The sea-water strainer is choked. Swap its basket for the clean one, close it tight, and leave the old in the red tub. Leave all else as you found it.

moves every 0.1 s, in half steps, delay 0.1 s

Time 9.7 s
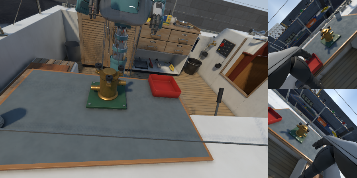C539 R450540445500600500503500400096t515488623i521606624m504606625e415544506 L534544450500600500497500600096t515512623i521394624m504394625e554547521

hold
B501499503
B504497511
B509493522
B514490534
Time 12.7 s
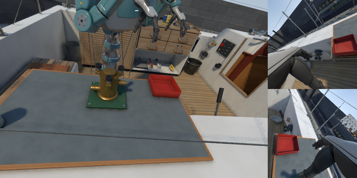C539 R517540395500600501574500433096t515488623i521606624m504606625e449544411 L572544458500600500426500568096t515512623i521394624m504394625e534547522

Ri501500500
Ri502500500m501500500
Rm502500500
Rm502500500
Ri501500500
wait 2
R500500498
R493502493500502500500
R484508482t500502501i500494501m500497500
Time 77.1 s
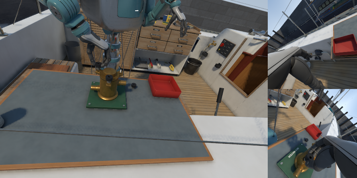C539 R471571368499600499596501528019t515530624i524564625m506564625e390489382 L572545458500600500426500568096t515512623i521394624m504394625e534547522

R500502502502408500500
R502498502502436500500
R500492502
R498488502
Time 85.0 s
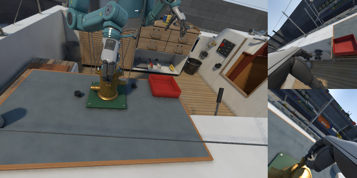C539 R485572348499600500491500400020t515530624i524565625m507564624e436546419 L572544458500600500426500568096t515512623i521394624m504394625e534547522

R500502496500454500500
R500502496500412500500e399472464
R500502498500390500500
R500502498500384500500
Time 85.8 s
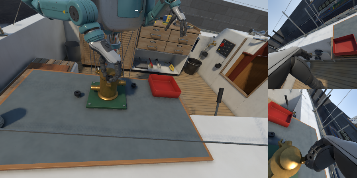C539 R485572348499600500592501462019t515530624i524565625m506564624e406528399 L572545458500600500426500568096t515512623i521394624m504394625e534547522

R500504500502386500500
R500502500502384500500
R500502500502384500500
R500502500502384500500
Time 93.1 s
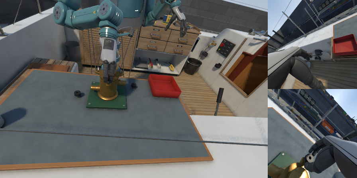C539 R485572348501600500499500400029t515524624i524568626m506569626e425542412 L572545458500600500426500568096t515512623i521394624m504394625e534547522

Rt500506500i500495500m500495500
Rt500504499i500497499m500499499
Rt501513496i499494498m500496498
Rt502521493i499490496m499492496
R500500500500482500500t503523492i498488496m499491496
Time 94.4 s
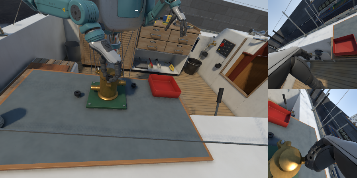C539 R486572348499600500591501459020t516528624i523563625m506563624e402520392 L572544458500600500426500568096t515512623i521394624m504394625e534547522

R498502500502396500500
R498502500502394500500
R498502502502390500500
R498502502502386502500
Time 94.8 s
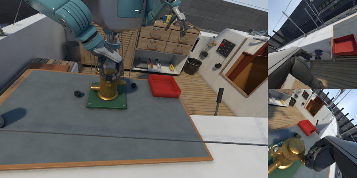C539 R486572347500600499594500533019t516529624i523564625m506563624e410513380 L572545458500600500426500568096t515512623i521394624m504394625e534547522

R500502500500384502500t501522493i499487496
R498502500500392502500t500517495i499490497m500494498
R498500500500430500500t500506498i499497499m500498499
R498500500500472500500t501500500i499501500m500501500
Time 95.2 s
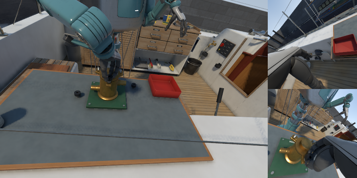C539 R486572348500600500539500592020t515529624i524564625m506563624e431513372 L572545458500600500426500568096t515512623i521394624m504394625e534547522

R498500500498506500500t501499500i500501500m500501500
R498500500498532502500t500498500i500502500m500502500
R500502500500566500500t500498500i500502500m500502500
R500502500500592500500t500495500i500505500m500505500
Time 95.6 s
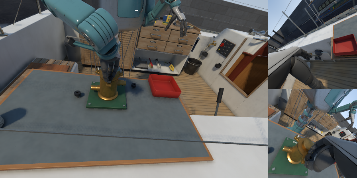C539 R486572348500600500537500593024t515527624i523566625m506566625e432513372 L572544458500600500426500568096t515512623i521394624m504394625e534547522

R500500500500604500500t500496500m500505500
R500498500498608498500
R502498500498606498500
R502498500500604498500
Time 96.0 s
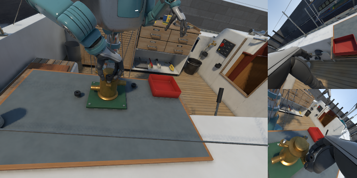C539 R485572348498600500589502545033t515522624i523571625m506571625e413514379 L572544458500600500426500568096t515512623i521394624m504394625e534547522

R504498501500604496500m500500501e446518553
R504498503500604496500e473558574
R500498502500606498500e500578583
R500498498498608500500
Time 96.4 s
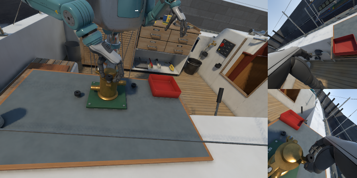C539 R486572348499600501596501471034t515522624i523571625m506571625e402518390 L572545458500600500426500568096t515512623i521394624m504394625e534547522

R500498496498610500500
R502498498498608498500
R502498500498608500500
R502500502500604500500t500502500i500498500m500497500
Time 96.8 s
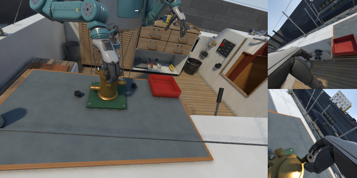C539 R485572348500600500546500411034t515522624i523571625m506571626e412535406 L572544458500600500426500568096t515512623i521394624m504394625e534547522

R502498502500574500500t500505500i500495500m500494500
R502500502500540502500
R500502502500516502500t500504500i500495500m500494500
Rt500501500i500495500
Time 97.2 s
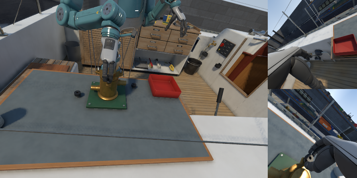C539 R485572348500600500493500400026t515526624i523567625m506566626e429543413 L572544458500600500426500568096t515512623i521394624m504394625e534547522

Rt500504499i500498499m500498499
Rt501513497i499495498m500495497
R502500502500494500500t502521493i499491496m499491495
R502500500500458500500t502521493i499490497m499491496
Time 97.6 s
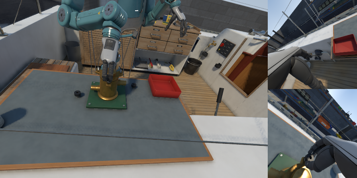C539 R485572348500600500491500400020t515528624i523564625m506563625e429543413 L572544458500600500426500568096t515512623i521394624m504394625e534547522

R500500498500414502500t502521493i499489497m500489496
R500500498500392500500
R500500500502386500500
R500502502502386500500
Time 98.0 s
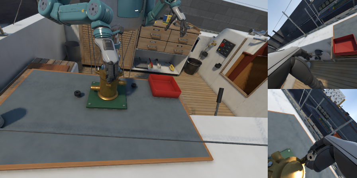C539 R485572348499600500551500414019t516529624i524563625m506563625e414537407 L571544458500600500426500568096t515512623i521394624m504394625e534547522

R500502502502386500500
R500502502502390500500
R500502502502394500500
R498502500502396500500
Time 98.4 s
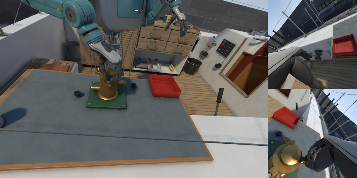C539 R486572348499600500598501479019t515529624i524563625m507563625e401517389 L572544458500600500426500568096t515512623i521394624m504394625e534547522

R498502500502394500500
R500502500500390500500
R500502500500388500500
R500502500500386502500
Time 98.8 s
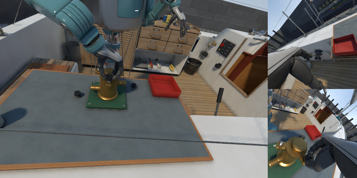C539 R486572348500600500584500554019t516529624i524563625m507563625e413514379 L572544458500600500426500568096t515512623i521394624m504394625e534547522

R500502500500386502500t502520494m499490496
R498500500500414502500t501510498i499495499m500495498
R498500500500454502500t499500500i500501500m501500500
R498500500498494502500t500499500m500501500
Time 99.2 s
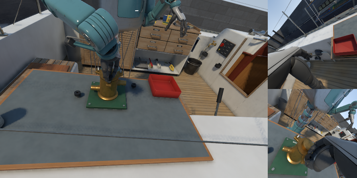C539 R486572348500600500530500595020t516529624i525564625m506563625e433513372 L572545458500600500426500568096t515512623i521394624m504394625e534547522

R498500500498522500500t500499500i500502500m500502500
R498502500500552500500t500499500i500502500m500502500
R500502500500584500500t500497500i500503500m500503500
R500500500498602500500t500495500i500505500m500507500
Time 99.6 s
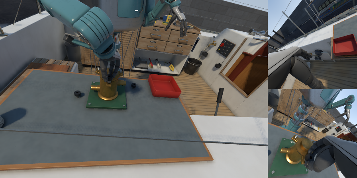C539 R485572348499600500551500586025t515526624i525566625m507566625e430514373 L572544458500600500426500568096t515512623i521394624m504394625e534547522

R500498500498608498500t500496500e398492535
R500498498500606496500t500498500i499503500m500503500
R502498498500604496500
R504498501500604498500e437502542
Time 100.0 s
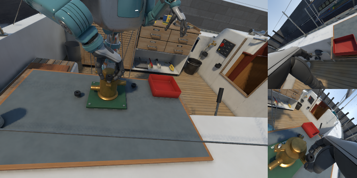C539 R485572348499600500597501525034t515522624i524571625m507572625e410513380 L572544458500600500426500568096t515512623i521394624m504394625e534546522

R504498503500604498500e464546567
R502498502498606498500e490574580
R500498498498608498500
R500498498498608498500
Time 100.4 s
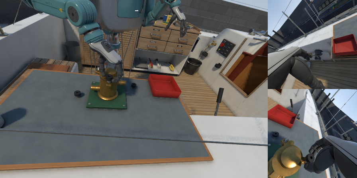C539 R486572348499600500587501451034t515522624i524571625m507572625e402520392 L572545458500600500426500568096t515512623i521394624m504394625e534547522

R502498498498608498500
R502498498498608500500
R502498500500608500500
R502498502500588500500t500505500i500496500m500495500
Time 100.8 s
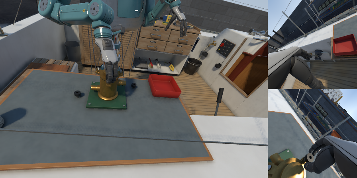C539 R485572348500600500526500403034t515522624i524571625m507572625e415537407 L572544458500600500426500568096t515512623i521394624m504394625e534547522

R502498504498554502500
R502500502500524502500t500505500i500496500m500495500
Rt500504500i500496500m500495500
Rt500499500i500496500m500496500
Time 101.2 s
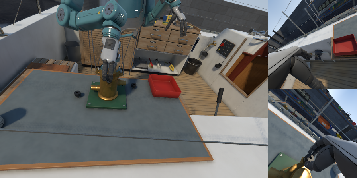C539 R486572348500600500491500400025t515527624i524567625m507566625e429543412 L572544458500600500426500568096t515512623i521394624m504394625e534547522

Rt500501500i500501500m500499500
Rt501509498i500498499m500496498
R500500500500476500500t502518495i499494498m499493497
R500502500500430500500t501513497i499495499m499494498
R500500498500398500500t501514496i499495499m500493497
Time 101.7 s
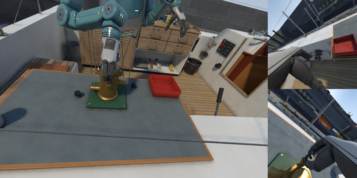C539 R486572348500600500498500400021t516529624i524564625m506565625e427543411 L572545458500600500426500568096t515512623i521394624m504394625e534547522

R500500500500388500500t501516496i499494499m500492497
R500502500500386500500t500518494i499493498m500491496
R500502500502384500500t500520493i499492497m500490496
R500502500502388500500t500521493i499492497
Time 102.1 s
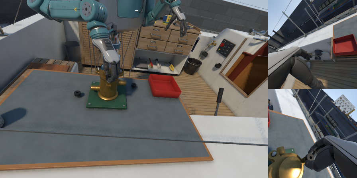C539 R486572348499600500569500428020t516529624i523564625m506564625e406529401 L572544458500600500426500568096t515512623i521394624m504394625e534547522

R500502500502396500500
R498502500502400500500
R498502498502396500500
R500502498502388500500
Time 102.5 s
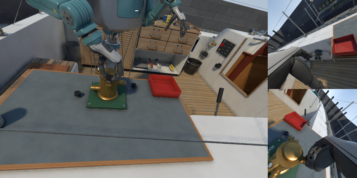C539 R486572348499600500600501498019t516529624i523563624m507564625e403513384 L572544458500600500426500568096t515512623i521394624m504394625e534547522

R500502500502386500500
R500502500502386500500
R500502500500386502500
R500500500500398502500t500514496i499495499m499493498
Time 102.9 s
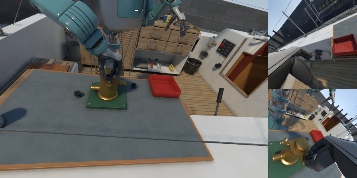C539 R486572348501600500570500572019t516529624i523564624m507564625e421514375 L572544458500600500426500568096t515512623i521394624m504394625e534547522

R500500500500436502500t500503500i500499500m500498500
Rt500499500i500501500m500501500
R500500500500510502500t500499500i500501500m500501500
R500502500500538502500t500499500i500502500m500502500
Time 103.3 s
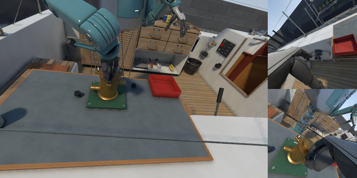C539 R486572348501600500528500596022t516528624i524565625m506565626e434513371 L572544458500600500426500568096t515512623i521394624m504394625e534547522

R500502500498572500500t500498500i500502500m500502500
R498502500498596500500t500496500i500504500m500504500
R498500500500604498500
R500498500500606498500m500503500e403486534
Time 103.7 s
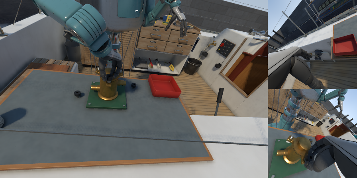C539 R486572348499600499569501573027t516525624i524568625m506568626e421514375 L572544458500600500426500568096t515512623i521394624m504394625e534547522

R500498500500604498500
R500500500500602498500t499499500i500501501e430484535
R504500501500602498500e455528556
R504498501500602498500i500501500e481562571
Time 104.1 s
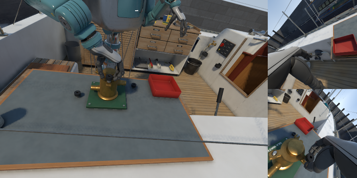C539 R485572348499600500600501505032t516523624i524570625m506571626e404511382 L572544458500600500426500568096t515512623i521394624m504394625e534547522

R500500500500604498500e504578578
R500498498498606500500
R500500498498608500500
R500498498498608500500
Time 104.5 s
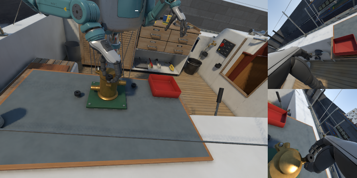C539 R486572348500600501576500435033t515523624i524571625m506571626e404526398 L572544458500600500426500568096t515512623i521394624m504394625e534547522

R500500500500608500500
R502500502500602500500t500503500i500498500m500497500
R502500502500572502500t500505500i500496500m500494500
R502500502500538502500t500505500i500496500
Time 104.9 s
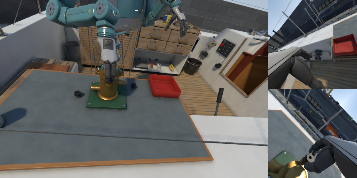C539 R485572347501600500508500400032t515523624i524571625m506570626e423541410 L572544458500600500426500568096t515512623i521394624m504394625e534547522

R502500502500514502500t500504500i500496500m500494500
Rt500499500i500496500
Ri500496500
Rt501506499i500499500m500497499
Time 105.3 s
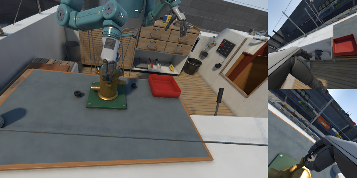C539 R486571348500600500491500400023t515526625i524566625m506564626e429543412 L572544458500600500426500568096t515512623i521394624m504394625e534547522

R500502502500492500500t502516496i499496498m500493496
R500502500500454500500t503523493i499492497m499489495
R500502500500412500500t502523493i499490497m499488495
R500502500500390500500t501519494i499491498m500490496
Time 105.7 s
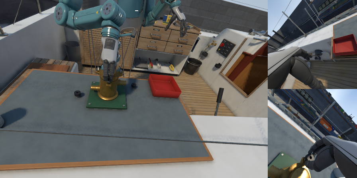C539 R486572348500600500505500400020t515529624i524564625m506563625e424542411 L572545458500600500426500568096t515512623i521394624m504394625e534547522

R500502500500386500500t500520493i498491497m500490496
R500502500502386502500t500521493i498490497m500489496
R500502502502388502500
R500502500502392500500
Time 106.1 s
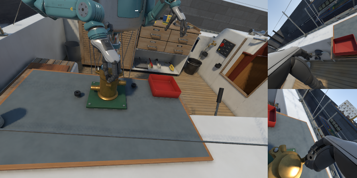C539 R486572348499600500577500436019t516529624i523564625m506563625e404526398 L572544458500600500426500568096t515512623i521394624m504394625e534547522

R500502500502398500500
R498504500502398500500
R498502500502392500500
R500502500502388500500
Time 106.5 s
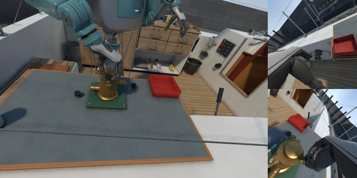C539 R486571348499600499600501508019t516529624i524564625m506563625e404512383 L572544458500600500426500568096t515512623i521394624m504394625e534547522

R500502500502386500500
R500502500500386502500
R500502500500386502500t500519494i499491498m500490496
R500502500500416502500t500509498i499496499m500495498
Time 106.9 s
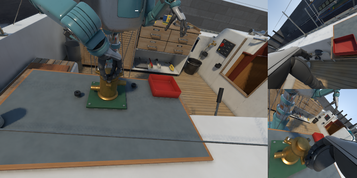C539 R486571348501600500562500578019t516529624i524564625m506563625e423514374 L572544458500600500426500568096t515512623i521394624m504394625e534547522

R500502500500458502500t500499500i500501500m500501500
R500502500498496502500
R500500500498522502500t500499500i500501500m500502500
R500502500500556500500t500498500i500502500m500502500
